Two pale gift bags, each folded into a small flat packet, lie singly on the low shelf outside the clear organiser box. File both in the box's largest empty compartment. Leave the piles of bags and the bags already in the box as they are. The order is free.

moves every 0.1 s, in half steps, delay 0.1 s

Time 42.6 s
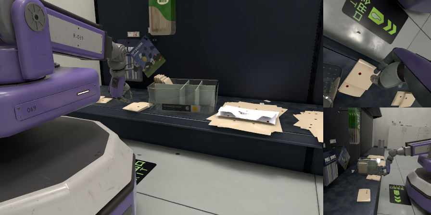C517 R460574534535561571451577458000t516541623i516561622m506536586r491531578l482532570e446516489

Ri500498500
R503498501497500503500t499494499i500498500
R505500509484502510500t499490499i499501500
R510500516472504516500t499488499i499506501
R512502521464504519500t500488500i499509501
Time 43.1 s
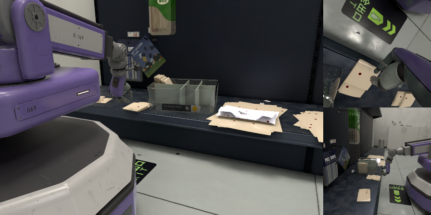C517 R461574535534564569449574456000t515536622i516562622m506536587r491531578l482532570e447515491

R512502521462502519500t500489500i499510501
R512502521462502519500i500507500
R512502521462502517500i500504500
R512502523462500517500
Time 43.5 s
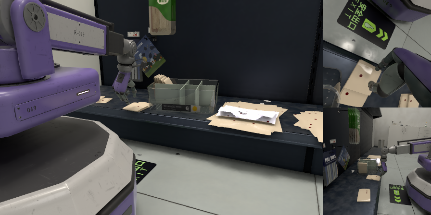C517 R462576538526582551440555441016t515523622i515572623m506536587r491531578l482532570e455514508

R512502523461500516500
R512504523460498514500
R512504523460498514500
R512506523460496514500
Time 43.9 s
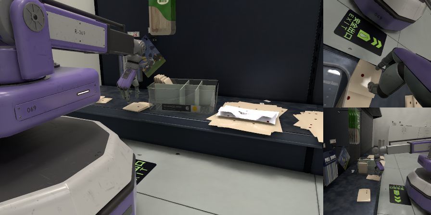C517 R464577541517595528436532430018t515522622i515574623m506536587r491531578l482532570e463516526

R512508521462496511500
R509520520465494510500
R507530514473496507500
R503534508484498503500
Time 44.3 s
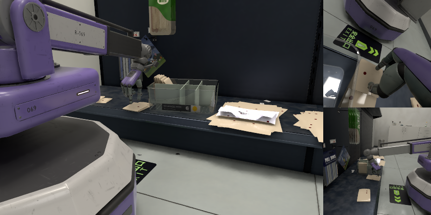C517 R466579545508600504437508423018t515521622i515574623m506536587r491531578l482532570e468522543

R501528502
R500514500
R499506498
R495500491
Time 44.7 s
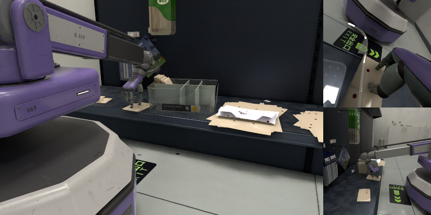C517 R467585545507600497437502422018t515522622i515574623m506536587r491531578l482532570e469529548

R488500485500502500500
R479500476t500499500i500501499
R476500472501504502500
R478498474
